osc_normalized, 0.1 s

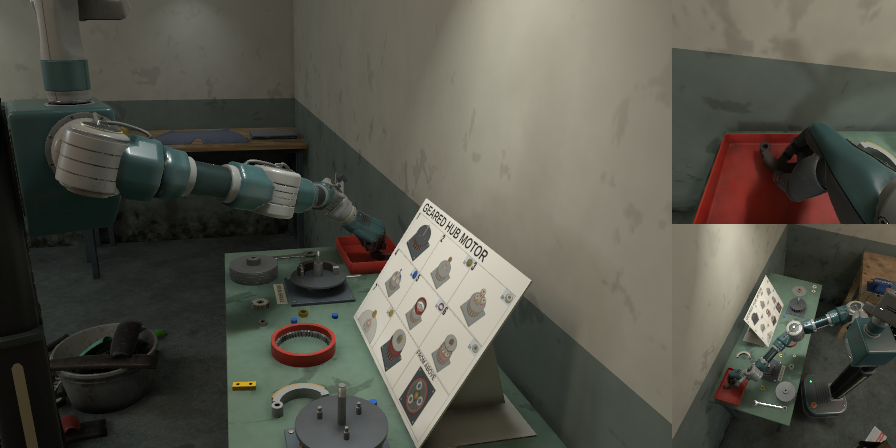R 762 95 36, 31 34 -89, 74 -67 0, 1, tips 15 36 123, 16 60 125, 7 45 63, -10 42 56, -22 42 51. Base. Camera -41 -1104 585, 47 82 -32, 87 -50 1

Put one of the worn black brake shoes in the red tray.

[0.003, -0.002, -0.022, 0.000, 0.000, 0.000, 1.00, -0.006, -0.057, 0.026, -0.010, 0.059, 0.031, 0.000, 0.000, 0.000, 0.000, 0.000, 0.000, 0.000, 0.000, 0.000, 0.000, 0.000, 0.000]
